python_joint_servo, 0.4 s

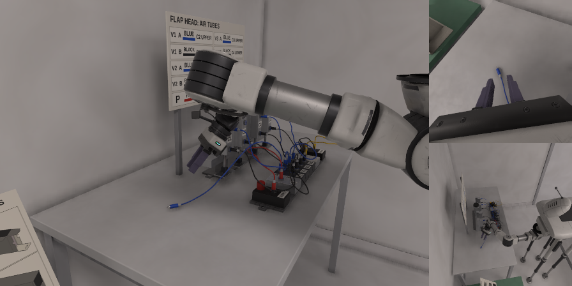R joints -18 106 106 100 108 92 -125, 793 -156 975, 44 42 -79, 69 -73 0, 28. Torso joints 685. Base. Camera 310 542 1300, 48 -83 -28, -86 -51 1
arm.servo_j([-0.321, 1.855, 1.856, 1.740, 1.882, 1.613, -2.178])
arm.gripper.move(0.028)
torso.move(0.685)
base.move(0.000, 0.000, 0.000)

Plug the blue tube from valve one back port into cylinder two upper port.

arm.servo_j([-0.240, 1.808, 1.976, 1.612, 1.880, 1.659, -2.337])
torso.move(0.684)
